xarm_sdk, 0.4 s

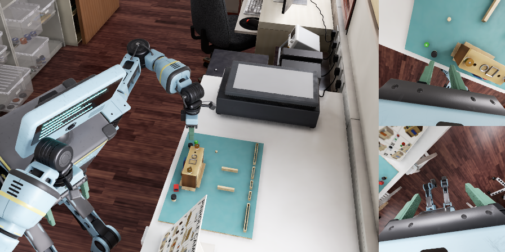R 340 -133 334, 0 0 -100, 0 -100 0, 110. L 268 526 120, 0 0 -100, 61 -80 0, 37. Base. Camera 1047 -508 1257, -46 61 -65, 79 62 1
right.set_servo_cartesian([339.6, -133.4, 333.5, -179.9, 0.0, 0.0])
right.set_gripper_position(850)
left.set_servo_cartesian([268.5, 526.2, 119.7, 179.7, 0.0, 37.3])
left.set_gripper_position(285)
base.move(0.0, 0.0, 0.0)

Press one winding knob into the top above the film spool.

right.set_servo_cartesian([339.7, -133.2, 333.3, -180.0, 0.0, 0.0])
left.set_servo_cartesian([253.3, 546.4, 79.3, 179.9, 0.1, 46.8])
